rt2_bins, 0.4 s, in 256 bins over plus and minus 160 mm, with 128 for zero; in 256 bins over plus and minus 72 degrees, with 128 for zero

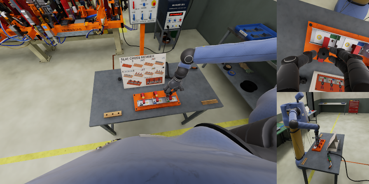R 537 -358 103, 0 1 -100, -20 98 1, 38, tips 0 -31 176, 15 29 178, -15 29 178. Base. Head -8 58. Camera 124 -18 843, 52 -7 -85, -14 -99 0

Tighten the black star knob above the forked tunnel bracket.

0 129 130 128 128 128 203 192 128 128 128 128 128 128 128 128 128 128 128 128 128 128
